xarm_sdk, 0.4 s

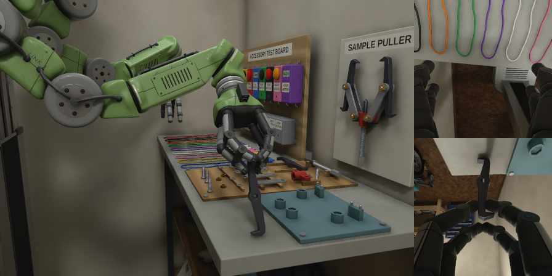R 388 -357 121, -5 -72 -69, 100 -7 0, 6, tips 18 -12 146, 18 10 147, -18 5 146, -18 -7 146. L 392 356 119, 0 0 -100, 0 -100 0, 126, tips 18 74 147, 18 -74 147, -18 -74 147, -18 74 147. Base. Camera 153 -828 259, 30 94 -18, 95 -31 -1
right.set_servo_cartesian([388.0, -356.7, 121.2, 179.7, 46.0, 85.8])
right.set_gripper_position(39)
right.move_thumb(18.2, -11.7, 146.3)
right.move_index(18.4, 10.0, 146.7)
right.move_middle(-18.4, 4.6, 145.9)
right.move_ring(-18.4, -6.9, 145.6)
left.set_servo_cartesian([392.3, 355.9, 118.8, 180.0, 0.1, 0.0])
left.set_gripper_position(850)
left.move_thumb(18.4, 74.0, 146.6)
left.move_index(18.4, -74.1, 146.5)
left.move_middle(-18.4, -74.1, 146.5)
left.move_ring(-18.4, 74.1, 146.5)
base.move(0.0, 0.0, 0.0)

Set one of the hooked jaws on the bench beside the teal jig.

right.set_servo_cartesian([391.6, -308.3, 79.9, 180.3, 36.4, 86.3])
right.set_gripper_position(0)
right.move_thumb(18.4, -3.7, 143.3)
right.move_index(18.4, -2.1, 141.3)
right.move_middle(-18.4, -4.7, 141.7)
right.move_ring(-18.4, 2.1, 141.5)
left.set_servo_cartesian([393.5, 355.3, 118.6, 180.0, 0.1, 0.0])
